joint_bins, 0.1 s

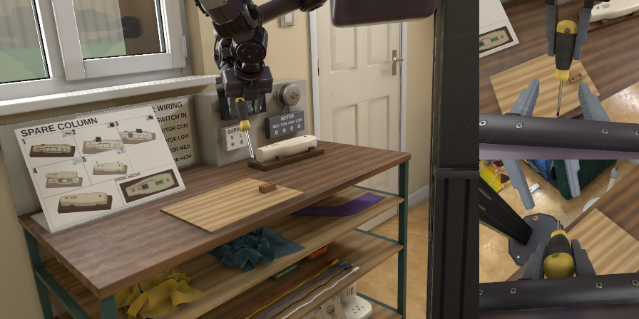R joints 72 51 -93 90 -67 32 17, 413 -148 1006, -35 59 -73, 91 40 -11, 33. L joints 96 22 -128 122 -16 -32 -72, 379 -79 1027, 34 -57 -75, -86 -50 0, 55. Torso joints 882. Base. Camera 17 939 1182, 34 -90 -26, -94 -33 -8

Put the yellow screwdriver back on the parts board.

128 126 127 126 129 130 121 1 128 128 128 128 128 128 128 126 128 128 128 128
